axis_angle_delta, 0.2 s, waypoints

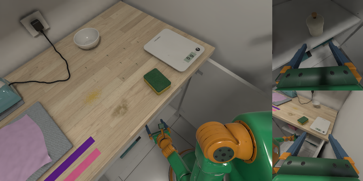R 318 -20 1120, 41 76 -50, 90 -41 11, 80. L 268 309 576, 74 23 -64, 31 -95 1, 80. Camera -5 335 1434, 50 7 -86, -1 -100 -9

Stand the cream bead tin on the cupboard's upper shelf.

right position: 0.0 0.0 0.0; rotation: 0.20 -0.98 -0.04 0.1
left position: 0.0 0.1 0.0
